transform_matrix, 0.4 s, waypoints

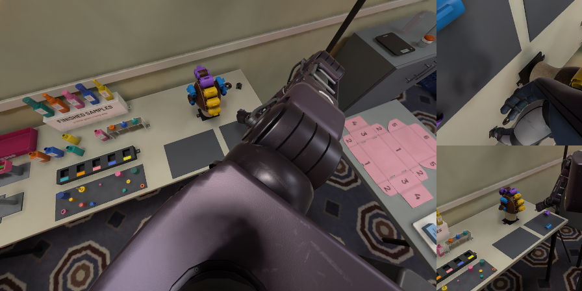R 270 -513 874, 17 -86 -47, 76 42 -49, 18, tips 12 24 104, 20 55 105, 5 55 105, -8 33 55, -18 33 50. Base. Head -51 66. Camera 87 -50 1550, 26 -31 -91, -78 -63 0
matrix: -0.621 0.765 0.171 0.270 0.277 0.419 -0.865 -0.513 -0.733 -0.490 -0.472 0.874; gripper: 0.018; thumb: 0.012 0.024 0.104; index: 0.020 0.055 0.105; middle: 0.005 0.055 0.105; ring: -0.008 0.033 0.055; little: -0.018 0.033 0.050
base: 0.000 0.000 0.000
head: -0.891 1.152

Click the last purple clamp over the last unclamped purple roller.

matrix: -0.347 0.938 0.005 0.248 0.639 0.240 -0.731 -0.555 -0.687 -0.251 -0.682 0.863; index: 0.019 0.055 0.106; middle: 0.005 0.054 0.105
head: -0.888 1.150
